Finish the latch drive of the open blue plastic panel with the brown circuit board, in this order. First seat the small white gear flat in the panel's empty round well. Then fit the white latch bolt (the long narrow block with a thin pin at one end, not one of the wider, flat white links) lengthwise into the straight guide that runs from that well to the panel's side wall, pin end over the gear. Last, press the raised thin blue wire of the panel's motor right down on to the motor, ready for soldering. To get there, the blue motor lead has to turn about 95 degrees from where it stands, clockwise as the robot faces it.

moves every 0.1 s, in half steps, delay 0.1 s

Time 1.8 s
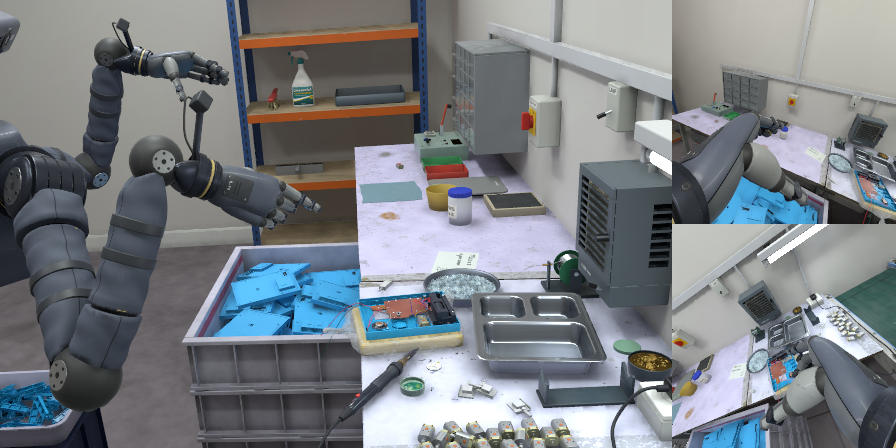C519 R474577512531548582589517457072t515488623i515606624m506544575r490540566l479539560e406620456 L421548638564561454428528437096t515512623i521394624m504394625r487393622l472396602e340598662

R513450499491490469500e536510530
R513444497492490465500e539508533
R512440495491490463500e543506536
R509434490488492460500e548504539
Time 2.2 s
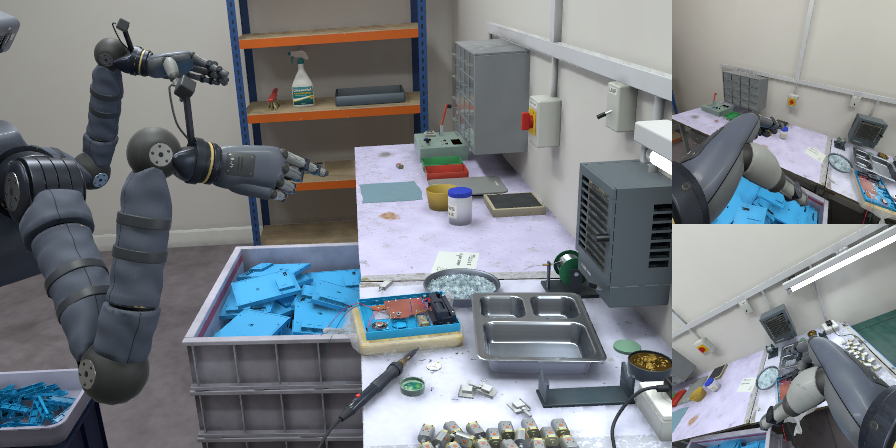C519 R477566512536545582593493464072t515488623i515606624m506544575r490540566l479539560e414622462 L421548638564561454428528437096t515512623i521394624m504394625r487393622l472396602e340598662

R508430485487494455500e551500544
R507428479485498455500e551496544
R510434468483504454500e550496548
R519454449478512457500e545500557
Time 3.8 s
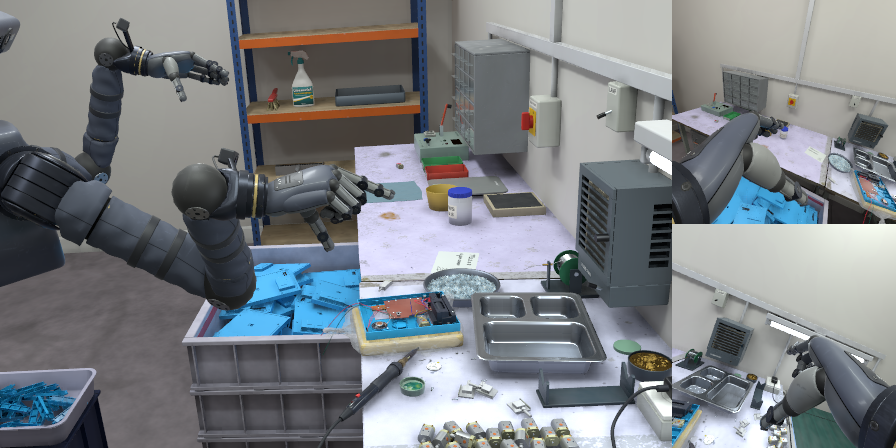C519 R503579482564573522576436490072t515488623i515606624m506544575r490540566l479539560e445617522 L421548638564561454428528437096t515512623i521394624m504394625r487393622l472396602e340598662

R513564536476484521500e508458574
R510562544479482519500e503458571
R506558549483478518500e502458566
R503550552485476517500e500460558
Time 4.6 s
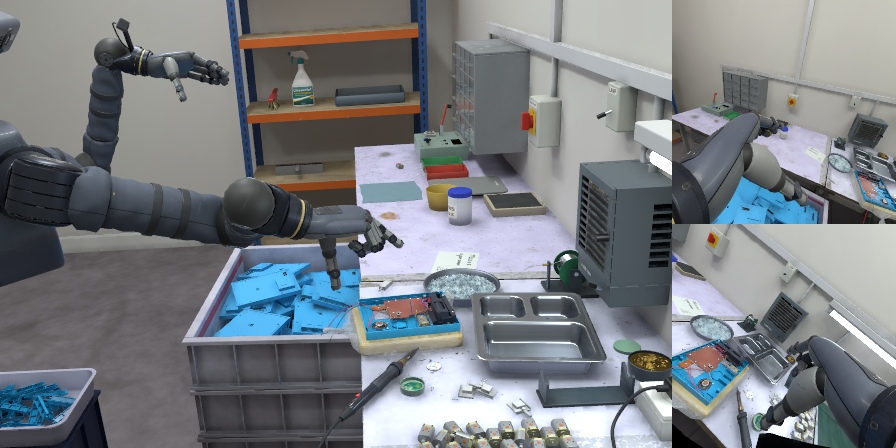C519 R505603501539591516586458529072t515488623i515606624m506544575r490540566l479539560e447600550 L421548638564561454428528437096t515512623i521394624m504394625r487393622l472396602e340598662

R498512531493486504500e494482523
R497508520495490503500e496488516
R497504512e498492508
R499500504500498500500
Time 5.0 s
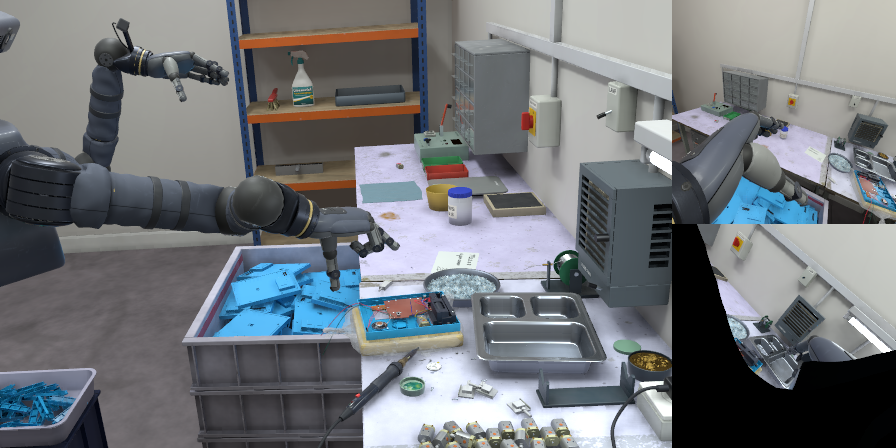C519 R504605507534593516584463539072t515488623i515606624m506544575r490540566l479539560e446596555 L421548638564561454428528437096t515512623i521394624m504394625r487393622l472396602e340598662

hold
R500500498
hold
R504504499500500502500t500505501i500496501
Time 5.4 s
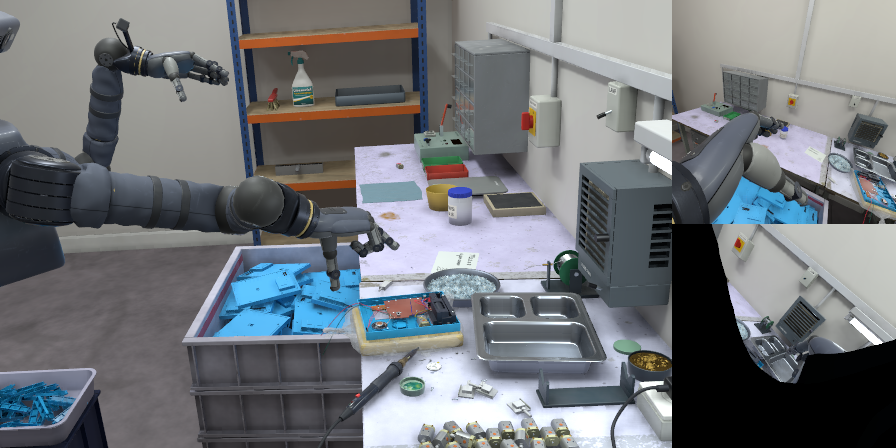C519 R504605507534593516584462540072t515488623i515606624m506544575r490540566l479539560e446596555 L421548638564561454428528437096t515512623i521394624m504394625r487393622l472396602e340598662

R519520497497498505500t500512501i500489501
R539540493495494511500t500513501i500488501
R558562492492492515500t500511498i500487494
R570574491492490516500t500510492i500487487
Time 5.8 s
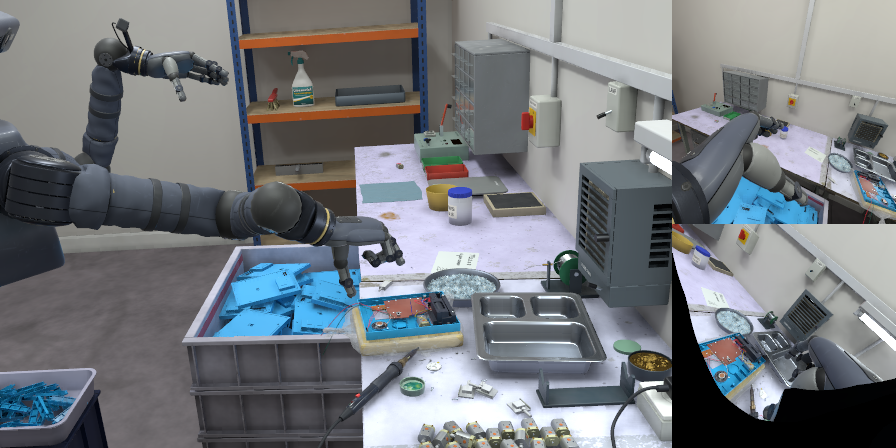C519 R510611506528595514585469543053t515500624i515593625m506544575r490540566l479539560e446597553 L421548639565561454428528437096t515512623i521394624m504394625r487393622l472396602e340598662

R575578490489488518500t500513484i500487483e519512451
R573576490489490520500t501510485i501489489
R562570493487494519500t501511490i501491495
R549564496487496519500t499503499i500499500m500500499
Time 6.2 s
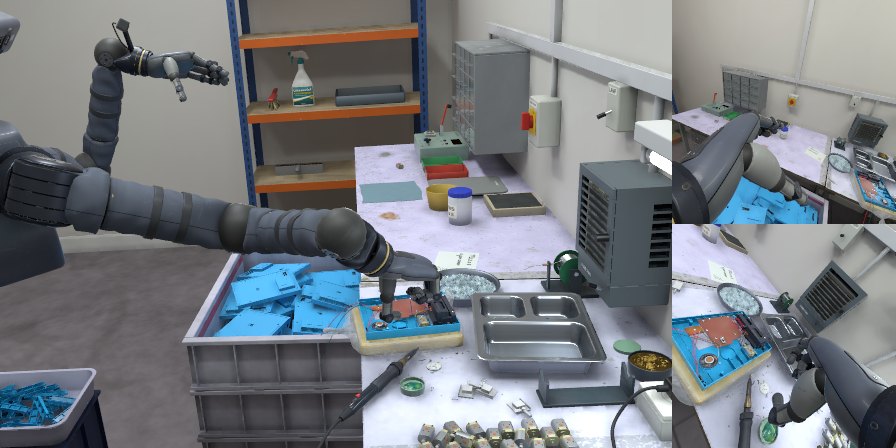C519 R525628504512599509584485551029t516515609i516575608m506544575r490540566l479539560e450600543 L421548638564561454428528437096t515512623i521394624m504394625r487393622l472396602e340598662

R533554498487498517500t500512497i501491497m500500497r500501498l500500498
R521540497488500514500t500504499i500498500m500499500r500501500l501500500
R511520499t501502498i501494498m500500501r500500499l501500500
R504506501498500501500t501508497i502489496m500500498r500500498l500501498
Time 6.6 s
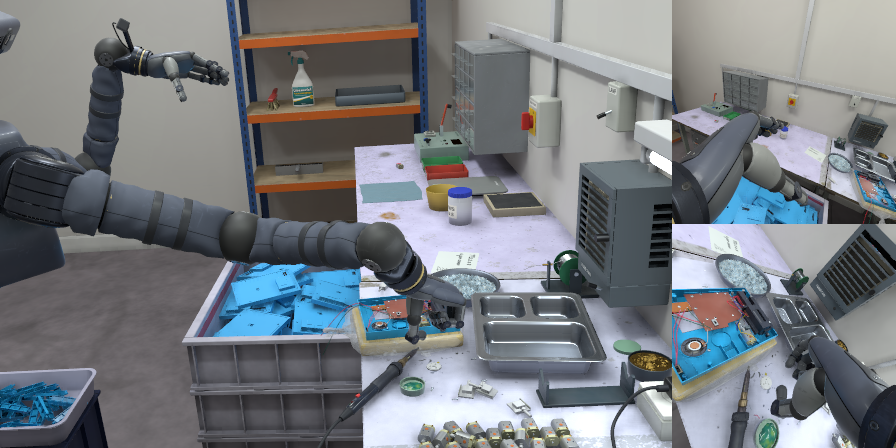C519 R531639503500600500585500553017t516524606i517569607m506543573r490541565l479539559e452602535 L421548638564561454428528437096t515512623i521394624m504394625r487393622l472396602e340598662

Rt500499500i500499500m500501500r500500501l499500500
Ri499506502m500500501l500500501
R498504500
R500522500
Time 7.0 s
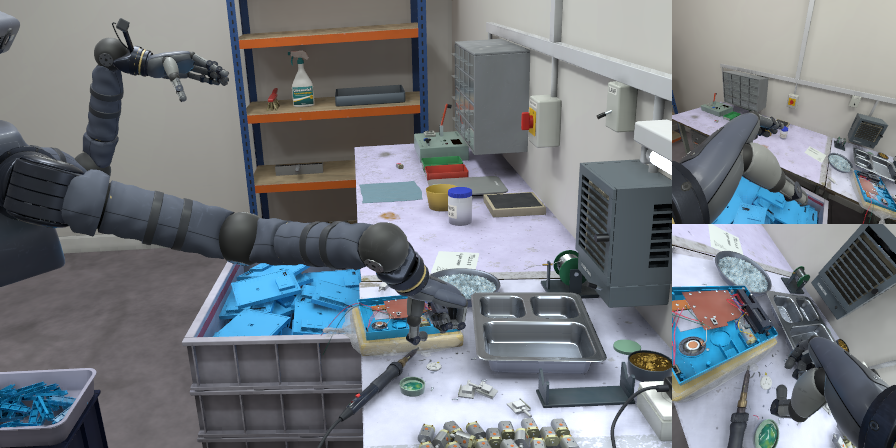C519 R531639503500600500585500553017t516524606i517569607m506544574r490540566l479539559e452602534 L421548638564561454428528437096t515512623i521394624m504394625r487393622l472396602e340598662

R500540502
R500548502
R499548504e492516500
R500536502e493510502
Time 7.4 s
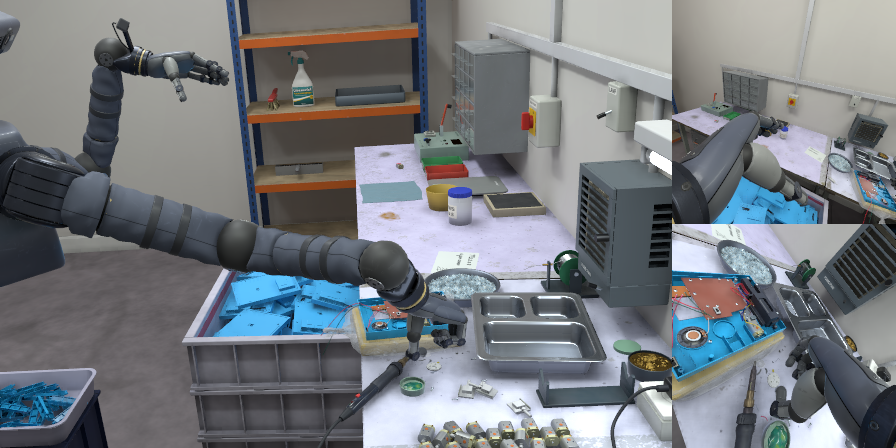C519 R531648503500600500585500553019t516523606i517571607m506543574r490540566l479539560e450605534 L421548638564561454428528437096t515512623i521394624m504394625r487393622l472396602e340598662

R500526502
R500520500
R498518500
hold
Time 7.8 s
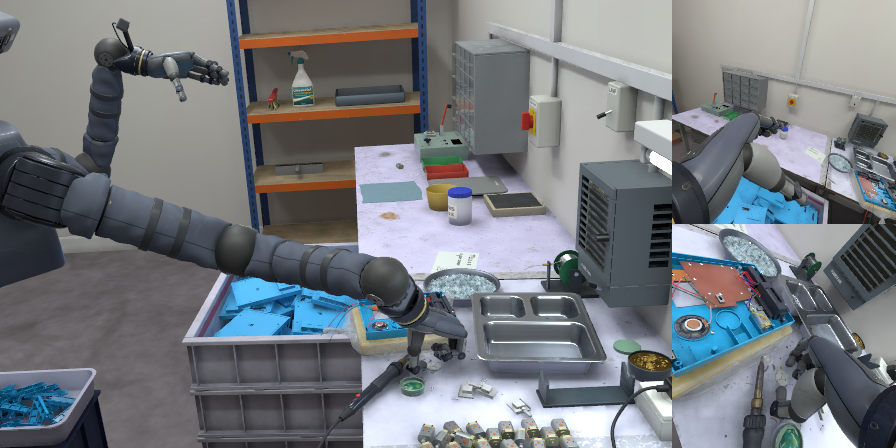C519 R531653503500600500585500553019t516523606i517571607m506543574r490540566l479539560e449607533 L421548638564561454428528437096t515512623i521394624m504394625r487393622l472396602e340598662

hold
Ri500500501
hold
Rt501505500i500496501
hold
Ri501495500
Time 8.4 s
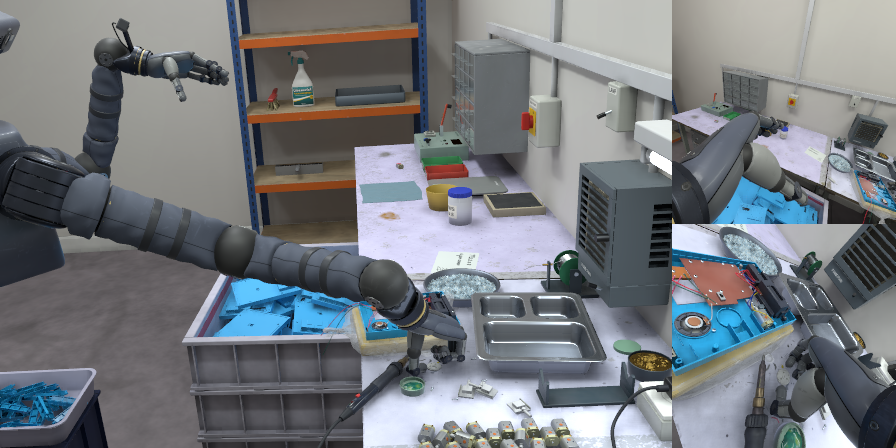C519 R531654503500600500585500553016t517525606i517569607m506543574r490540566l479539560e449608533 L421548638564561454428528437096t515512623i521394624m504394625r487393622l472396602e340598662

Ri500495500
R500500500t500501500i500495500
Rt500502500i500496500
Rt500503500i500496500
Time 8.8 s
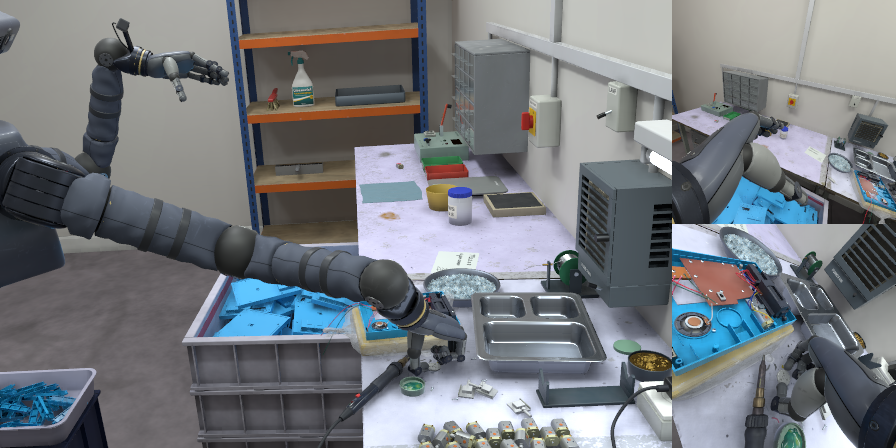C519 R531654503500600500585500553010t517528606i518564607m506543574r490540566l479539560e449608533 L421548638564561454428528437096t515512623i521394624m504394625r487393622l472396602e340598662

Rt500500499i500499499r500500499
Rt500502498i500497498m500500497r500500497l500500498
hold
Rt501504499i501496499m500500497r500500497l501500497
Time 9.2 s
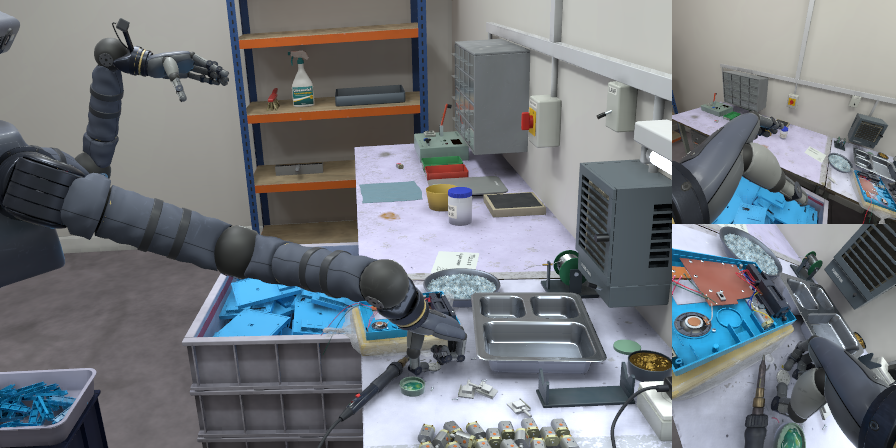C519 R531654503500600500585500553010t517528606i518564607m506543572r490541565l479539558e449608533 L421548638564561454428528437096t515512623i521394624m504394625r487393622l472396602e340598662

R500500500t500503499m500500497r500500497
Rm500500497l501501498
R500502500m500500497r500500497l500500498
hold
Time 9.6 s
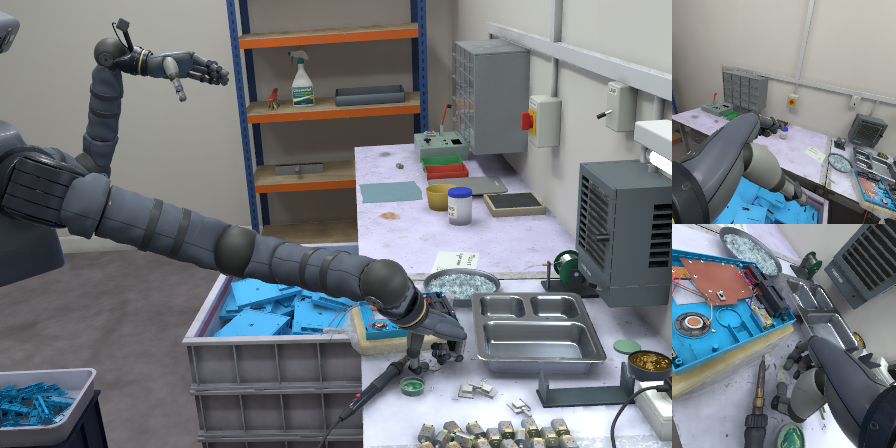C519 R531654503500600500585500553010t518529606i518564608m506543568r490540561l479540555e449608533 L421548638564561454428528437096t515512623i521394624m504394625r487393622l472396602e340598662

Rm500500497r500500497l500500498
hold
hold
R500492500m500501499r499501499l500501499
R500480502
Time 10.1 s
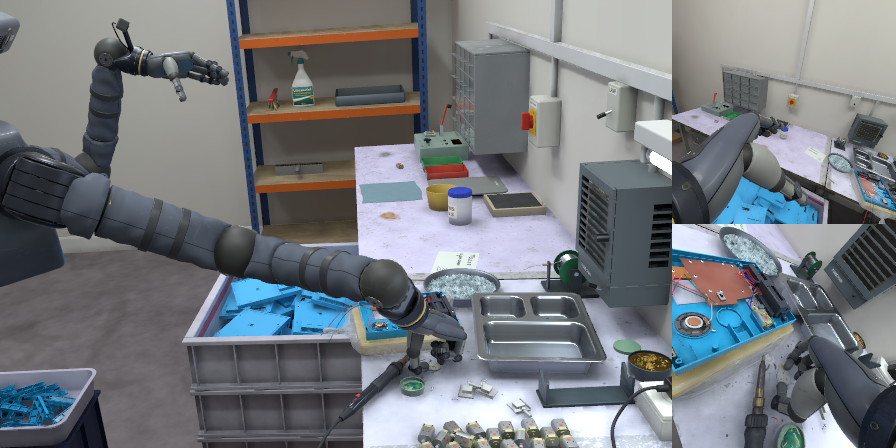C519 R531654503500600500585500553010t518529607i518564608m506543565r491540558l479540553e449608533 L421548638564561454428528437096t515512623i521394624m504394625r487393622l472396602e340598662

R499462506
R496446509i500495498r500502499
R492440515500504498500
R488442522501512496500
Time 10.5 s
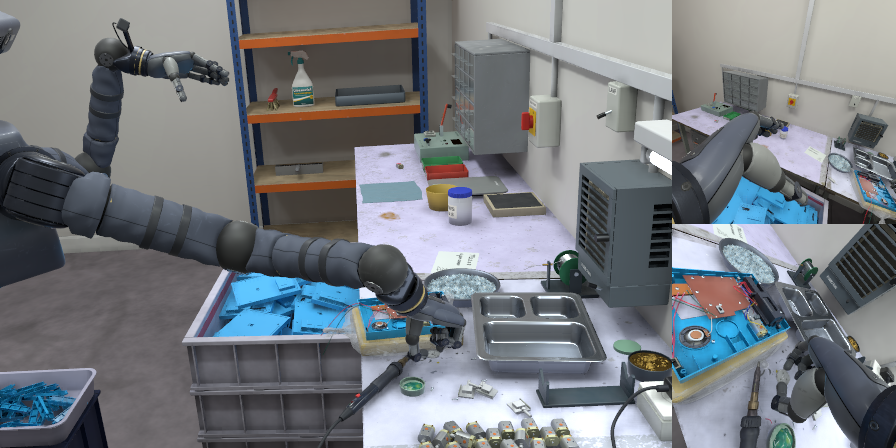C519 R531646504500600500585500553010t518529607i518564608m506544565r490542558l478541553e450606535 L421548638564561454428528437096t515512623i521394624m504394625r487393622l472396602e340598662

R482464530501530496500e476496568
R478484538500548492500e459504589
R477498544501556490500
R476502545501556490500
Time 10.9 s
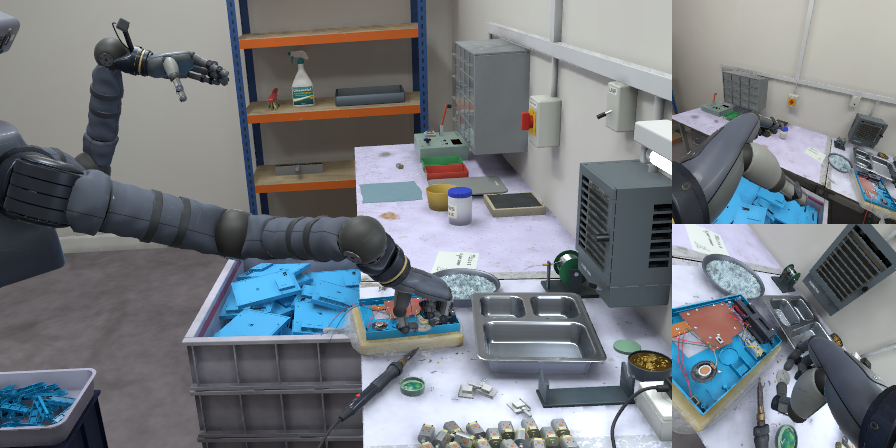C519 R527638510505600500594496534010t518529607i518564608m506544565r490543557l478541552e445605549 L421548638564561454428528437096t515512623i521394624m504394625r487393622l472396602e340598662

R477506544500556492500
R477504544498558491500e427526566
R477504544498556491500e424540547
R477504542501552490500e430542532
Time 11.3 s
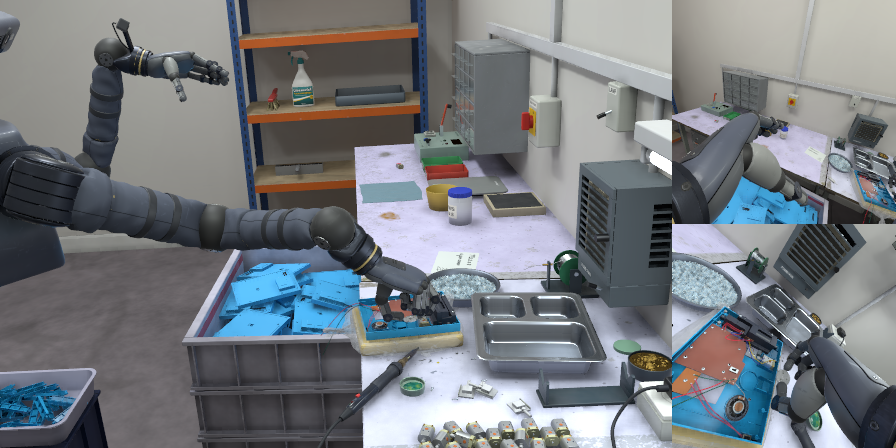C519 R523638520512599498599488493010t518529607i518564608m506544565r490543557l478541552e431608566 L421548638564561454428528437096t515512623i521394624m504394625r487393622l472396602e340598662

R483502533500540492500e448532520
R488502522500528494500e467524508
R495502511500516498500e483512502
R499502504500506500500
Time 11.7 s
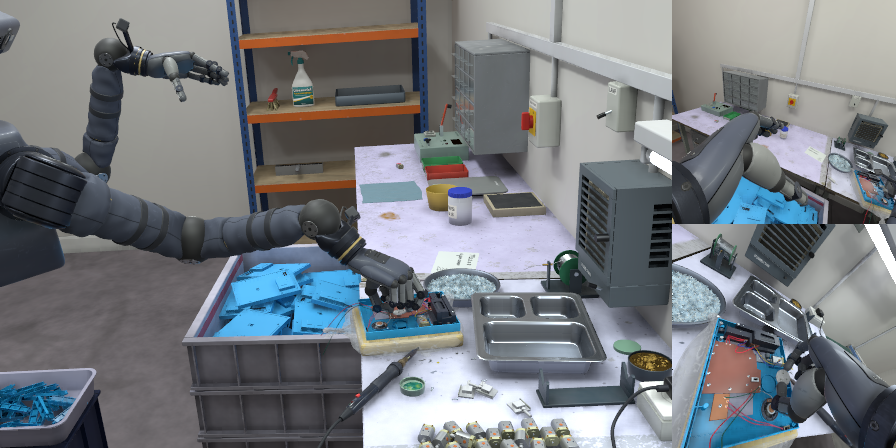C519 R519639527516598493591482463010t518529607i518564608m506544565r490543557l478541552e419615571 L421548639564561454428528437096t515512623i521394624m504394625r487393622l472396602e340598662

hold
hold
R501512504e496514491
R502522509e492528482
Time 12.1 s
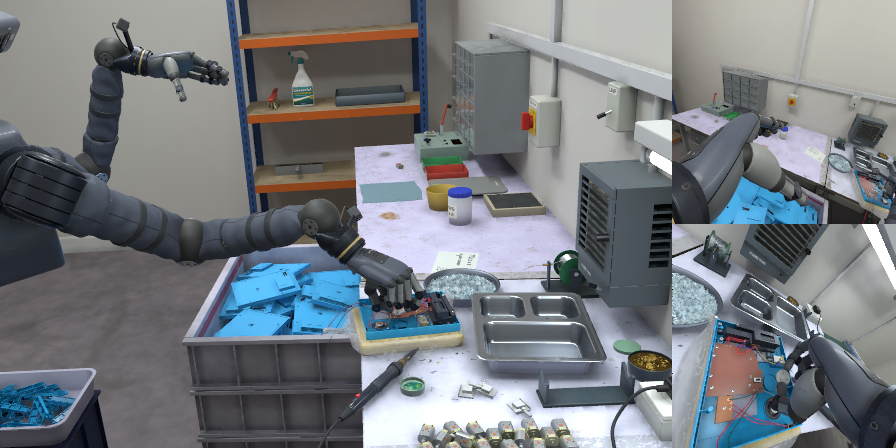C519 R519639527516598493590482461010t518529607i518564608m506544565r490543557l478541552e418616571 L421548638564561454428528437096t515512623i521394624m504394625r487393622l472396602e340598662

R500522506e493530480
R501518502502500500500e496522483
R500514500e496518483
R500512500e496518484
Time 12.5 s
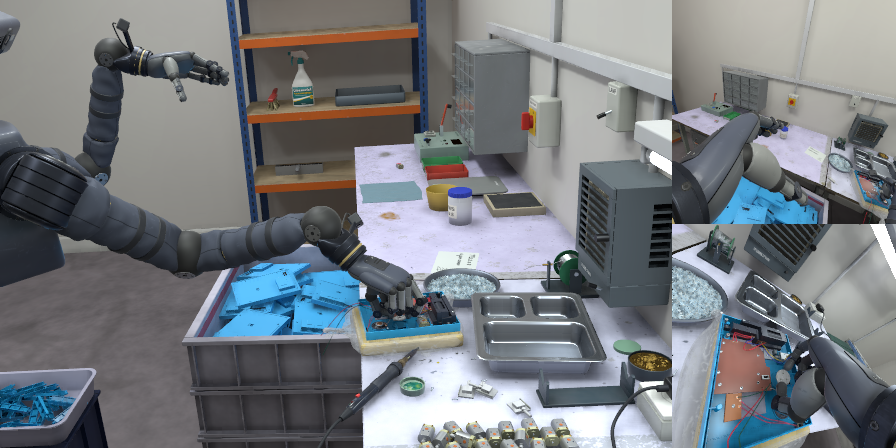C519 R519643529516598493590483461010t518529607i518564608m506544565r490543557l478541552e417621567 L421548638564561454428528437096t515512623i521394624m504394625r487393622l472396602e340598662

R500508500
hold
hold
Re500506494
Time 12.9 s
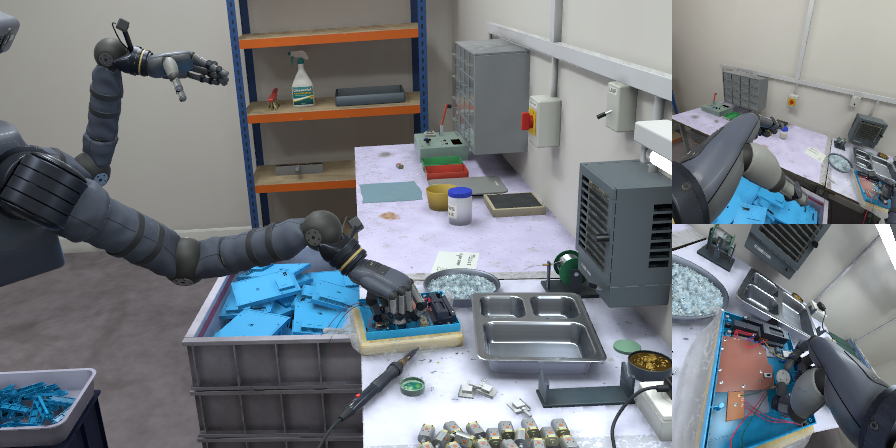C519 R519645529516598493590482461010t518529607i518564608m506544565r490543557l478541552e417624565 L421548638564561454428528437096t515512623i521394624m504394625r487393622l472396602e340598662

R500502502t500501499i501497499
Ri500499500e500508492
Rt500499500i500501500
Rt500497500i500502500
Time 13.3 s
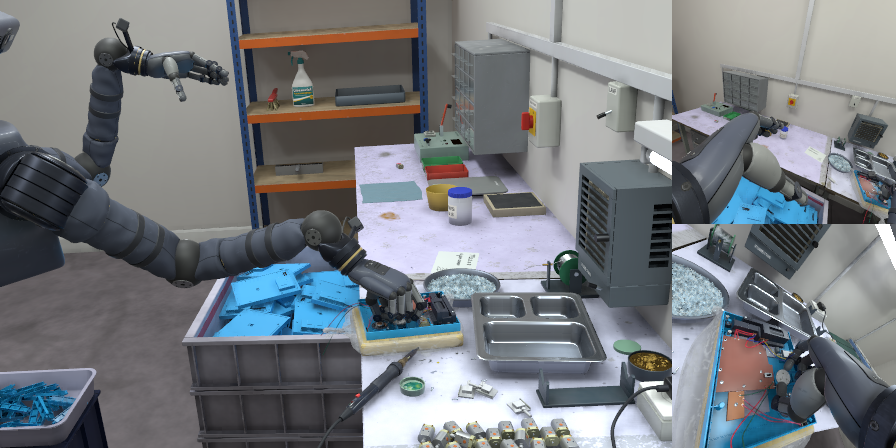C519 R519645529516598493590483461010t518529607i518564608m506544565r490543557l478541552e416625564 L421548638564561454428528437096t515512623i521394624m504394625r487393622l472396602e340598662

Ri500503500
Ri500502500
hold
Ri500501500
Rt499499501
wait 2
Rt499498500
Ri500501500
hold
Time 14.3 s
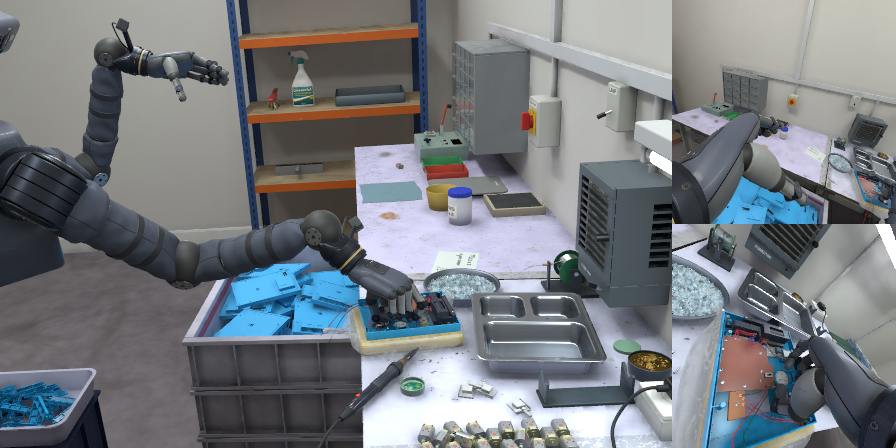C519 R519645529516598494590483461015t517526606i517566608m506544565r490543557l478541552e416625564 L421548638565561454428528437096t515512623i521394624m504394625r487393622l472396602e340598662

Ri500502501
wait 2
R500486498t500500501e504502493
R499466496e508506484
R499450496498490493500t501501500m500500502r500499502l500500501e506520468
R498444500495474486500t500499499i499501499m500499505r500500503e501540449
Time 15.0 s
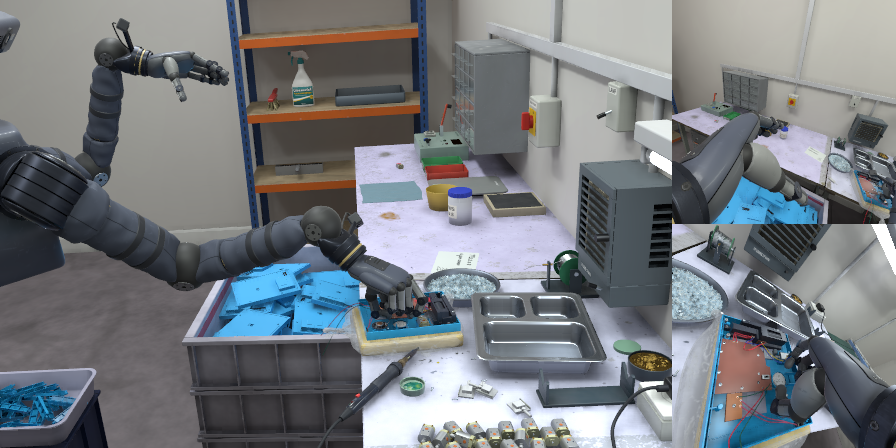C519 R519642529516598493590483461016t517525607i517568608m506544565r490543557l478541552e417625562 L421548638564561454428528437096t515512623i521394624m504394625r487393622l472396602e340598662

R497452512496458483500t499495499i499505499m500500506r500498505l501497503e496554425
R497464526498448483500m500500506r500500504l501498504e496558404
R497480543500442484500m500500504r500500503e497552390
R496492555503440486500t500499500m500500503r500500502l500500502e501542383
